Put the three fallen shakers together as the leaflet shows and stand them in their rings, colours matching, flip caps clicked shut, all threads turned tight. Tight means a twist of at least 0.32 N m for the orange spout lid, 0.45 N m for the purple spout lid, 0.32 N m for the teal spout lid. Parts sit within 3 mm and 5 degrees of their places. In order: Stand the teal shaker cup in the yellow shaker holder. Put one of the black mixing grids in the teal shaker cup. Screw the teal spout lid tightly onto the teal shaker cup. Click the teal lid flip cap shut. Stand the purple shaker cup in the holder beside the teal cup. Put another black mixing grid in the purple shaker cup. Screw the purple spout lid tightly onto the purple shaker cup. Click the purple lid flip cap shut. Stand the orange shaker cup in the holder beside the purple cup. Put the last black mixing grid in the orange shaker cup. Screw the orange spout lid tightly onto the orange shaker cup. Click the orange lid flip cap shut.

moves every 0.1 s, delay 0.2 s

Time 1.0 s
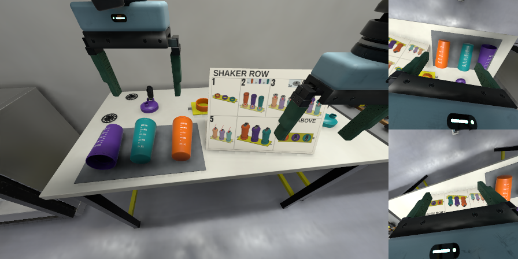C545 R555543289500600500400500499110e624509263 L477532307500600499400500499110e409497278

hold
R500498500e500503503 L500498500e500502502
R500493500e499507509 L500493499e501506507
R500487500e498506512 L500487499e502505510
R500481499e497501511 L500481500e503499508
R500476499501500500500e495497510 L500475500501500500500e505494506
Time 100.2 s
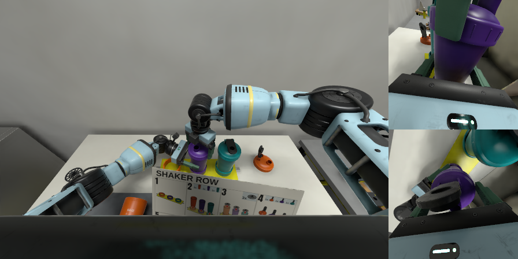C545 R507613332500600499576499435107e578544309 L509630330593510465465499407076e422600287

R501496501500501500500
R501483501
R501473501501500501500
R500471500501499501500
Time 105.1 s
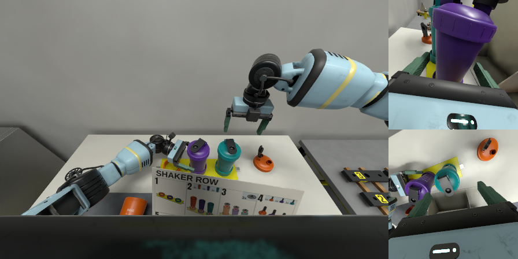C545 R549587333500600500600500495110e614535293 L503630331593509465465500406106e418600286

R543545505501476500500 L449497491480497529500
R543547505500476500500 L454498479477494535500
R542546505500476500500 L459499473477492536500
R541545505500476500500 L462500469478489537500
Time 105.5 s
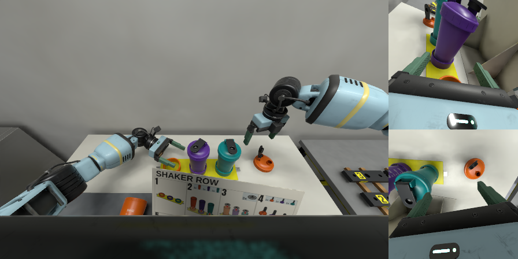C545 R569604336500600500594500533110e625543284 L481628332589527464471474408106e402591285

R538542505501478500500e508511489 L465501466480486537500
R530533503501483500500 L466501463482484536500
R521522502501488500500 L466500461483482536500
R510512501500494499500 L468500461485480536500e478469487
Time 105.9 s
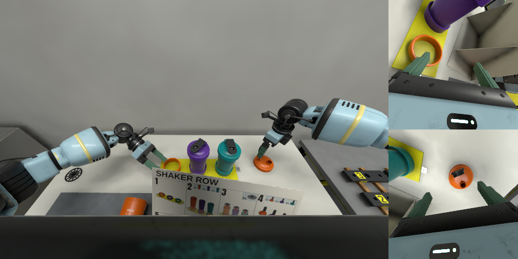C545 R587623338500600499578501563110e630550278 L465628319571560463510439421106e382577279

L470501460487479536500e483473489
R500500500500500500500 L474500460490477536500
L478501459493477535500
L482500459496476534500
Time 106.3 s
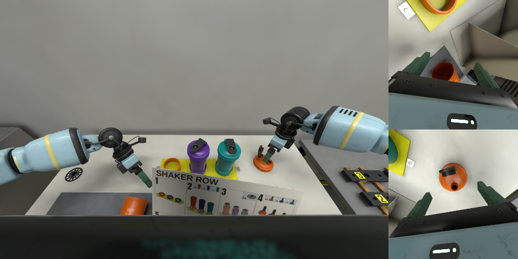C545 R592629339501600500570500571110e631552277 L451628302543583464563444446106e372564273

L486500460498476532500
L490500467499481526500
L494500476500486519500
L497500487500492510500
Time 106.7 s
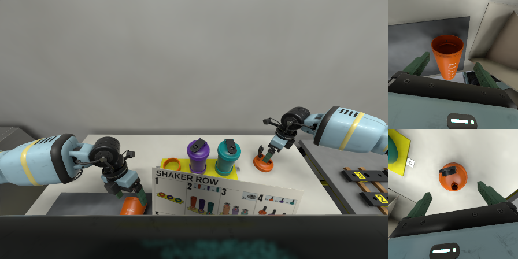C545 R592630339500600500570500571110e631552277 L443628284510594467596482478106e369560271

hold
L500500499500500501500
hold
hold
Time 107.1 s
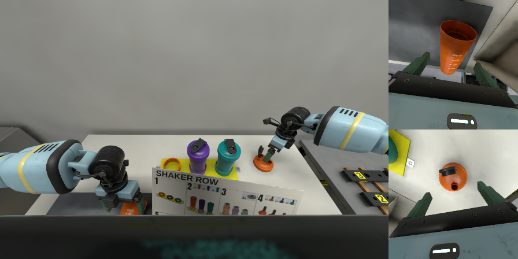C545 R592630339500600500570500571110e631552277 L441628277498595468600500492106e371560273

L500512494
L499525488499500500500
L498535485
L498538485e502515497
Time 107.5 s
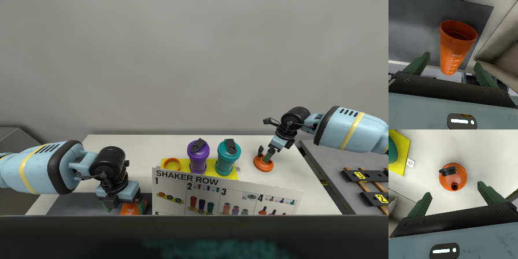C545 R592629339500600500570500571110e631552277 L441630276497595468600500491106e371561273

L499532488500501499500
L499522492
L500510496500500500500
L500503499
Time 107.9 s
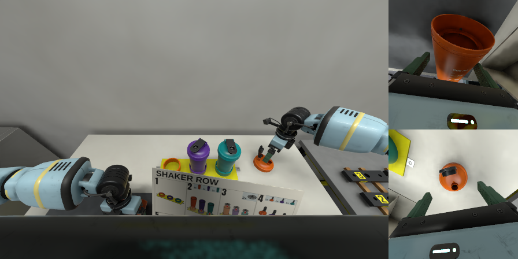C545 R592629339500600499570500571110e631552277 L441645270497594467600500491106e372568271

hold
hold
L500500500500500500460
L500500500500500500460
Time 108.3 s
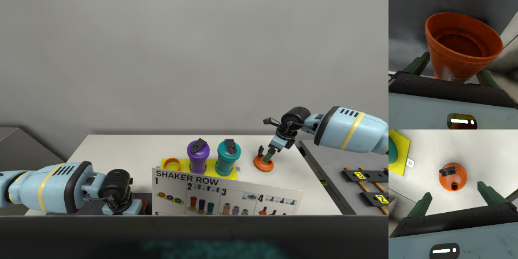C545 R592629339500600500570500571110e631552277 L440648269497594467600500491106e372569271

L500500500500500500460
L500500500500500500468
hold
hold
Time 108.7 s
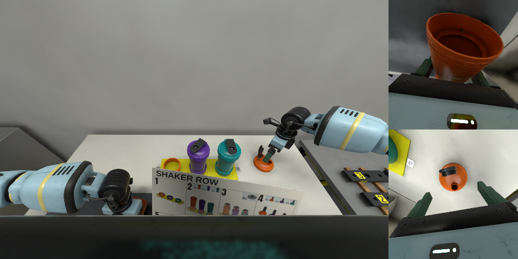C545 R592629339500600500570500571110e631552277 L440648269497594467600500491077e372569271

L500498500
R499500501 L500487500
R499501501501499500500 L501474503501501498500
L507464515504507490500
R500501500500500500500 L513460529507513481500
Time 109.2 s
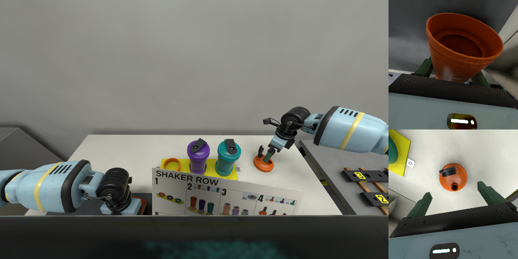C545 R592629339500600500570500571110e631552277 L441644269498595467600499491077e372568271

L518465542511519474500
L521472550515522470500
L522474553519523469500e492489489
L522474554522522469500e494492491
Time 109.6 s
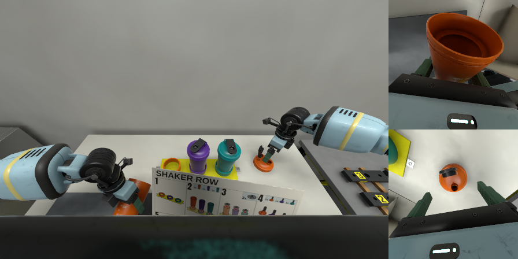C545 R592630339500600500570500572110e631552277 L447629283521595478591473468077e367560267

L522475553525521471500
L523479551527520473500
L526485548529518474500
L529491545530516475500e509526505
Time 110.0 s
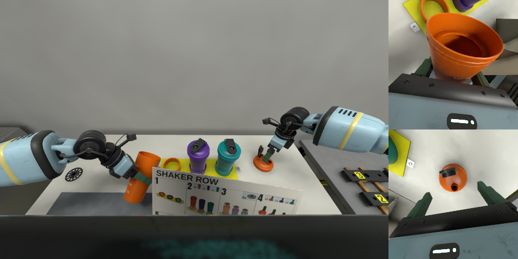C545 R592630339500600500570500572110e630552277 L456618306556582496557457430077e365558264

L531499539529513477500e513535506
L531505534528510479500
L528509527525507483500
L524509520520505487500
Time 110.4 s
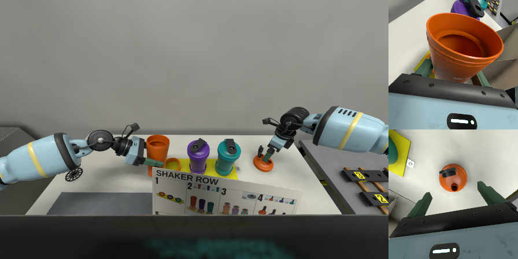C545 R592630339500600500570500572110e630552277 L469615325582556510526479406077e368567267

L516508511513503492500
hold
hold
L500501499500500500500
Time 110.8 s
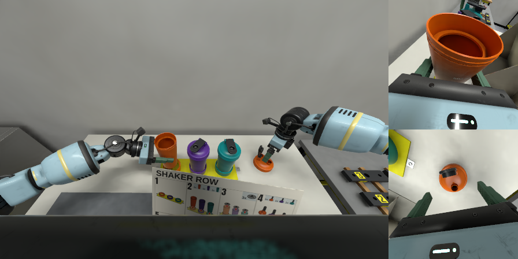C545 R592630339500600500570500572110e630552277 L477618332591538516517500402077e376582268

hold
L501502500
L503509499
L504517498
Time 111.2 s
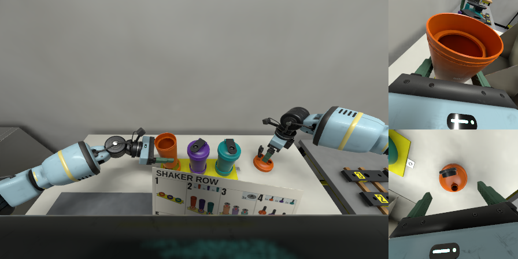C545 R592630339500600500570500572110e630552277 L477618332591538516518501402077e376582268

L502524498
L500526499
L500522499
L500515500
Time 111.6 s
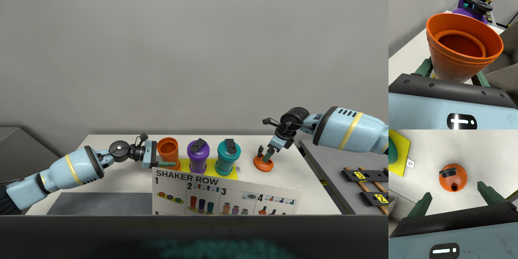C545 R592630339500600500570500572110e630552277 L478626332591538516517501402077e378586267

L500507500
hold
hold
L500500500500500500500
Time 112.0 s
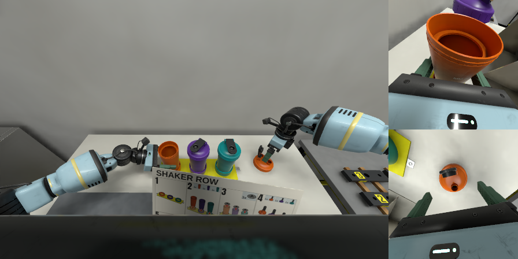C545 R592630340500600500570500572110e630552277 L478631332591538516518501402077e380590267

hold
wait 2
L500500500500500500528
hold
hold
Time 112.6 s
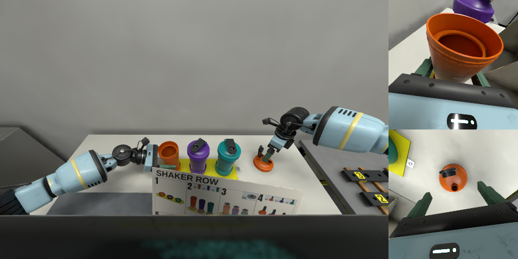C545 R592630339500600500570500572110e630552277 L478631332591538516518500402077e380590266

hold
L499500500
R500500499 L490497498
L478493496
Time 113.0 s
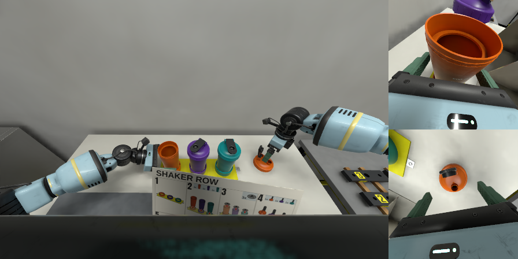C545 R592630339500600500570500572110e630552277 L478631332591538516518500402105e380590266

L461488494500500501500
L448486492499500504500
L439493494498500510500
L436503496497501515500
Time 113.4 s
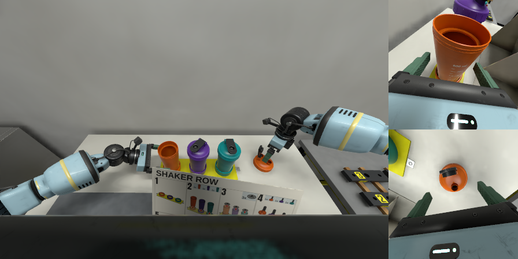C545 R592630339500600500570500572110e631552277 L469628330591538516518500402105e375586262

L434509497496501518500
L432510497496500520500
L432511497496500521500
L432511497496500521500
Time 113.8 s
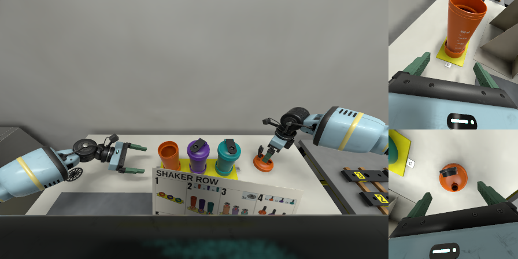C545 R592630339500600500570500572110e631552277 L441628328582556514517500401105e365574254

L432511497496500521500
L432510498497500521500
L432510497496500522500
L431510497496500522500
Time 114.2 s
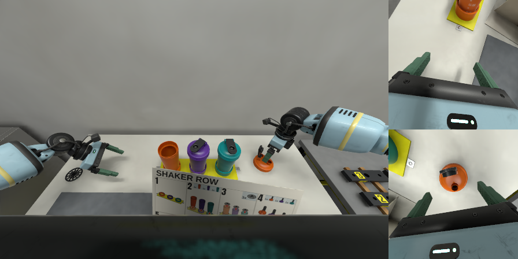C545 R592630339500600500570500572110e631552277 L412632326560579511517500402105e361565250

L431510497496500521500e499491501
L431509497496500521500
L432507498497500521500
L436508497497501520500
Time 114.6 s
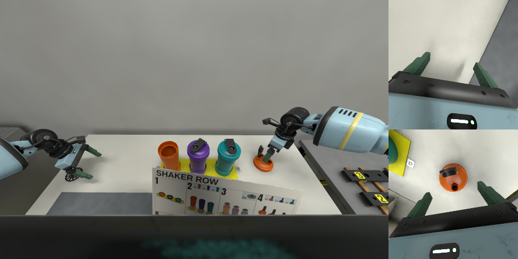C545 R592630339500600500570500572110e631552277 L382637325533594506518500402105e359561249

L448506498497501516500
L465504499498500512500
L482503500499500507500
hold
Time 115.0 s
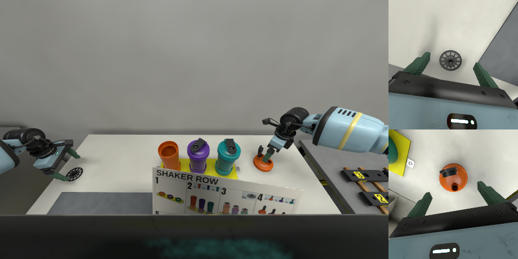C545 R592630340500600500570500572110e630552277 L355639324506600501517500401105e360561251

hold
hold
L501509499500500500460
L501517498500500500460
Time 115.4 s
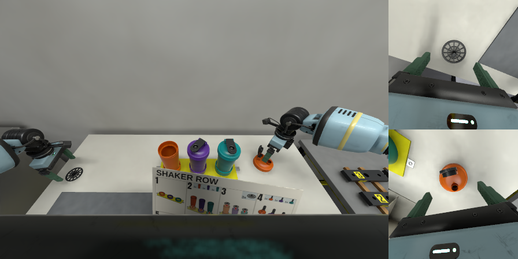C545 R592630340500600500570500572110e630552277 L350640324500600500517500402105e360561252

L500522499500500500460
L500523500500500500460
L501521499500500500465
L500515499
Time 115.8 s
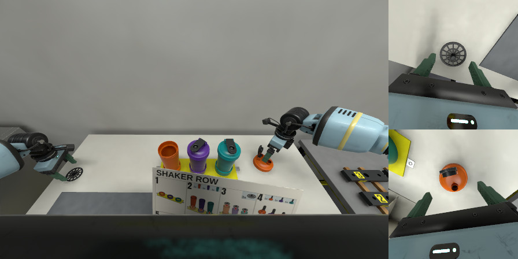C545 R592630340500600500570500572110e630552277 L350646323500600500517500402073e361563253

L500507500
hold
hold
L500501500500500500462
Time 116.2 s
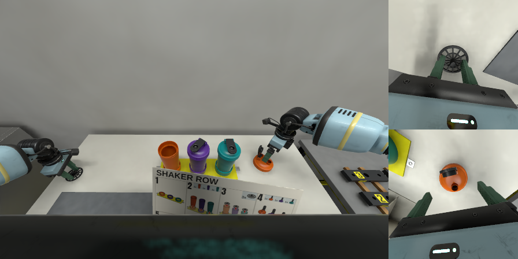C545 R592630340500600500570500572110e630552277 L351652323500600500517500402038e362566254

hold
hold
R500500500
hold
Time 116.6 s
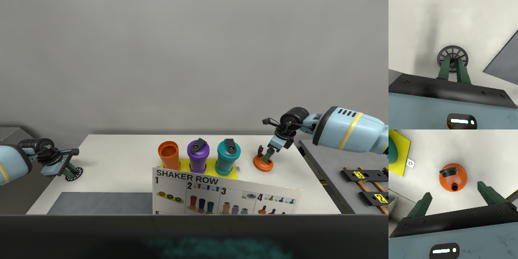C545 R592630340500600500570500572110e630552277 L351652323500600500517500402014e362566254

hold
L500494500
L502482500
R501499500500501501500 L512469501501496500500
L529462503501490500500
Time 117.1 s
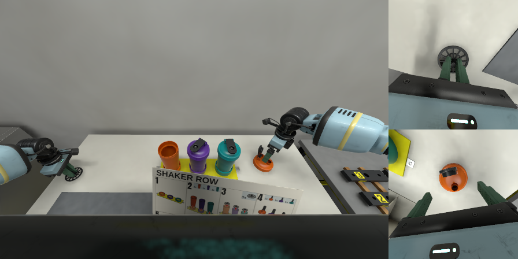C545 R592630339500600500570500572110e631552277 L351651323500600500517500402013e362566254

L544462503500486500500
L553465504499483499500
L557468504499481499500
L559470504500481499500
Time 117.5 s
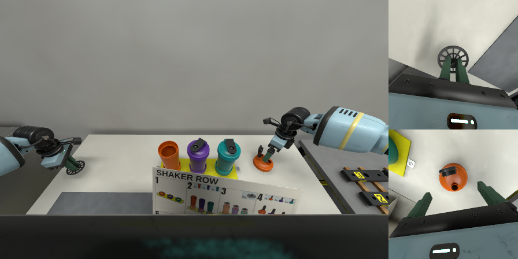C545 R592630340499600500570500571110e631552277 L365635324500600501533501405013e359560250

L560472504500480500500
L561474504500480499500e508501521
L562476504500481499500
L563478504500481499500
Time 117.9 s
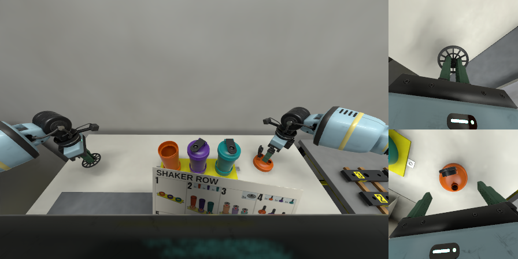C545 R592630340499600500570500571110e631552277 L390622326500600501558501419013e361559254

L563482504499481499500
L563484504499480500500
L565485504500480500500
L565487504500481499500
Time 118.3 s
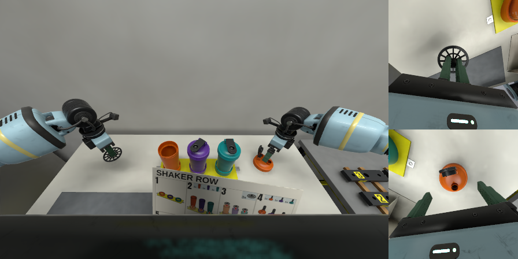C545 R592630340499600500570500571110e631552277 L417613327500600500579500438013e367562266

L566487504500481499500e537505541
L565487504500481500500
L564487504500481499500e543495538
L562487504500481499500e544490534
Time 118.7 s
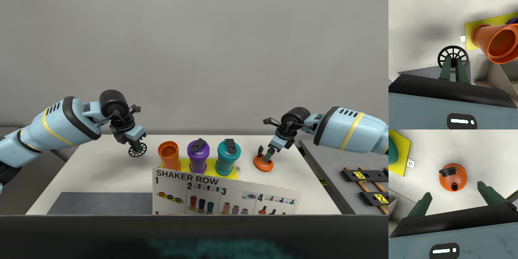C545 R592630339499600500570500571110e631552277 L445607329500600500593500463013e381565283

L553489503500484499500e540488527
L540492501500488500500e530487519
L524494501500493500500e518488511
Le507494505
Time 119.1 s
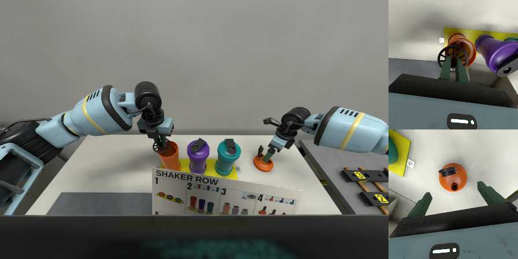C545 R592630339499600500570500571110e631552277 L469602331500600500599500487013e399562298

R499500500 L501499500500499499500
hold
hold
hold
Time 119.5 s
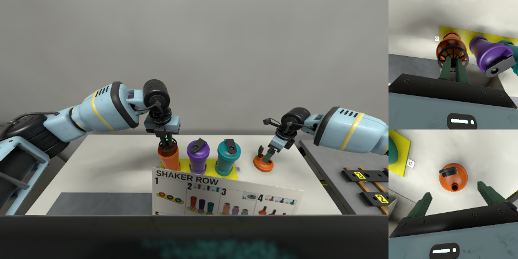C545 R592630339499600500570501571110e631552277 L473601331500600500600500492013e404559301

L499510501
L497519502
L496526502
L497527502
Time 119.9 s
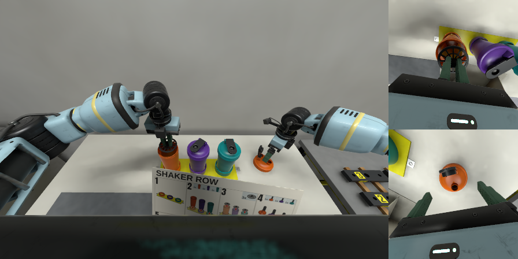C545 R592630339499600500570500571110e631552277 L473604331500600500600500492013e403559301

L499523500500500501500
L500515500
L500507500
L500502500
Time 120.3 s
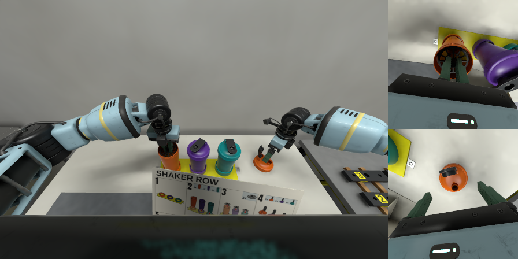C545 R592630339499600500570500571110e631552277 L472614331500600500600500492013e403565299

hold
hold
L500500500
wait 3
R500514500500499499500 L500500500500500500523
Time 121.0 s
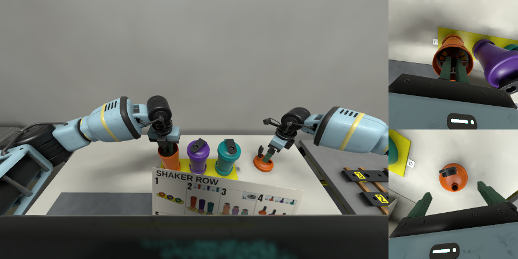C545 R592630339499600500570500571110e631552277 L472615331500600500600500492013e403565299

R500530500500498499500
R500543500499498500500
R500547501
R500539500
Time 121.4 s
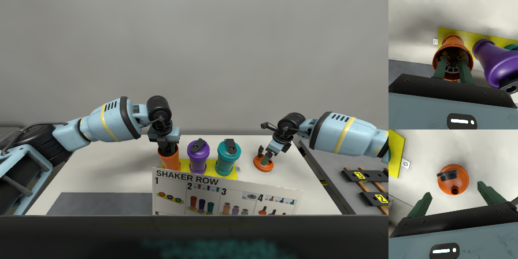C545 R592638339500600500569500572110e630555278 L472615331500600500600500492036e403565299

R500525500501499500500
R500512500
L500499500
L500491500
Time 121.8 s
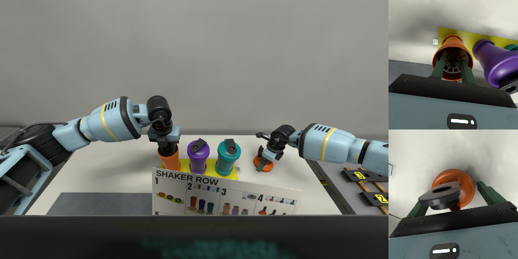C545 R592653339500600499568501573110e626562280 L472615331500600500600500492036e403565299

R500500500 L500482500
L500477500
L500478499
L500486500
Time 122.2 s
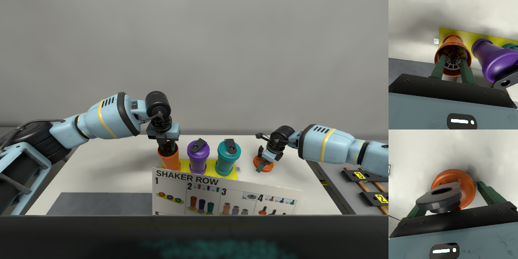C545 R592653339500600500568500573110e626563280 L472610332500600500600500492036e403563300

hold
hold
hold
R500500500500500500468 L500500500500500500540
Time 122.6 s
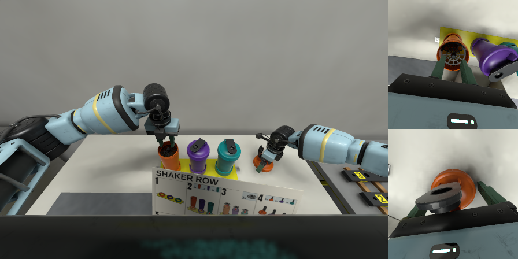C545 R592653339500600500568500573110e626563280 L472605331500600500600500492036e403561300

L500500500500500500540
R500500500 L500500500500500500540
L500500500500500500540
L500500500500500500533
hold
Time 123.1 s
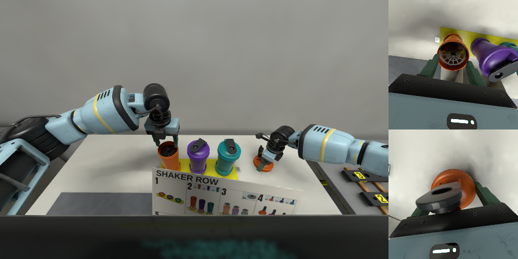C545 R592653339500600500568500573095e626563280 L472605331500600500600500492071e403561300

hold
hold
R500498500 L500501500500499499500
R500487500 L498505500499494494500
